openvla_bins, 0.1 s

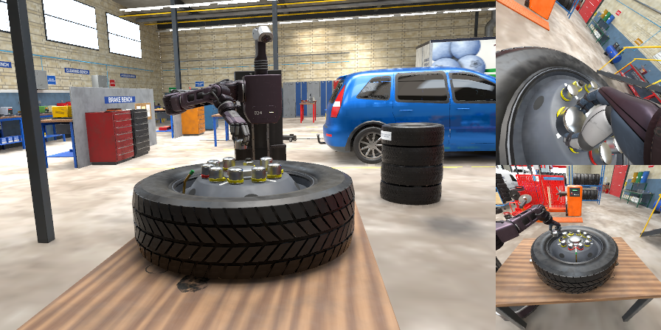R -29 -83 1448, 3 98 18, 62 12 -78, 38, tips 13 14 104, 20 66 105, 6 63 105, -8 35 47, -18 35 42. Base. Camera 463, -3 -98 -17

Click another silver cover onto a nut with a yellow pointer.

134 132 120 128 134 128 72 128 128 128 128 128 128 128 128 128 128 128 128 128 128 128 128 128 128
